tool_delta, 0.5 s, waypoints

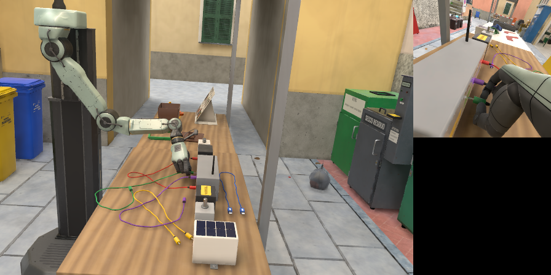R -41 663 1516, 35 94 -5, -8 -2 -100, 1, tips 23 41 128, 25 68 130, 8 54 75, -14 52 67. Base. Camera 697, 2 29 96, 100 -7 0

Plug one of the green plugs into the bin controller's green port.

R507500502500500500499t502511495i501490495m500500500r500499501
